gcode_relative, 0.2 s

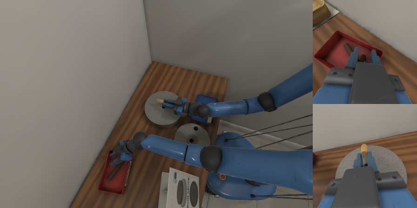R 653 56 104, 96 11 -25, 11 -99 0, 18. L 742 467 62, 49 63 -60, 68 -71 -19, 37. Base. Camera 428 429 861, 31 -39 -87, -86 -51 -8

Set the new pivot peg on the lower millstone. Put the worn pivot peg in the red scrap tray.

T1 G91 G1 X0.3 Y0.1 Z-5.0 A0.0 B0.0 C0.0 S0.0
